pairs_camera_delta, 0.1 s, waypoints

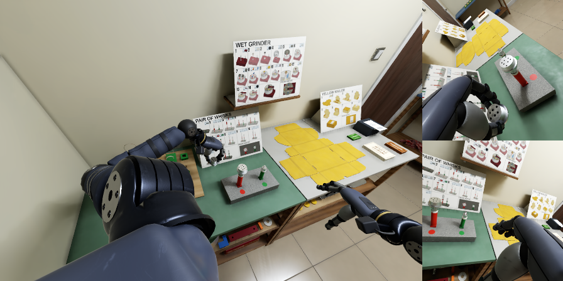R 361 206 506, -24 51 83, 19 -81 56, 96, tips 15 -12 123, 21 106 124, 4 106 125, -13 107 122, -28 104 102. L 15 88 743, 0 75 66, -94 23 -25, 25, tips 15 -24 124, 23 -64 126, 5 -64 125, -10 -43 56, -22 -41 51. Base. Head 61 42. Camera 770, 0 -75 -67

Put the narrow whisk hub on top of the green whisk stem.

R: position x=+0 y=+0 z=-1 thumb thumb_x=+0 thumb_y=+0 thumb_z=+0 | L: position x=+40 y=-7 z=-7 rotation rx=+0.0 ry=-7.1 rz=-6.3 grip=-14 thumb thumb_x=+2 thumb_y=-17 thumb_z=-4 index index_x=-1 index_y=+10 index_z=-3 middle middle_x=+0 middle_y=+8 middle_z=-3 ring ring_x=+0 ring_y=+1 ring_z=+0 little little_x=+1 little_y=+1 little_z=+1 | base forward=+0 left=+0 turn_left=+0.0 | head pan=-0.6 tilt=+0.0
